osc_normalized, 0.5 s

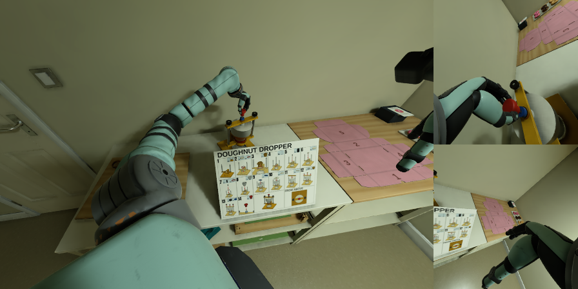R 406 10 482, 0 0 -100, 100 0 0, 81, tips 13 -10 103, 18 89 104, 3 90 105. L 547 494 284, 1 1 -100, -99 -14 -2, 24, tips 13 -21 104, 18 -57 105, 3 -58 105. Base. Head 52 41. Camera 73 69 655, 42 59 -69, 79 -61 -4

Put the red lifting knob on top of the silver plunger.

[0.000, 0.000, 0.000, 0.000, 0.000, 0.000, -1.00, 0.000, 0.000, 0.000, 0.000, 0.000, 0.000, 0.000, 0.000, 0.000, 0.000, -0.004, -0.034, 0.000, 0.000, 0.000, 0.76, -0.003, 0.018, 0.005, 0.002, -0.012, 0.003, 0.000, 0.000, 0.000, 0.000, 0.000, 0.000, 0.000, 0.000]
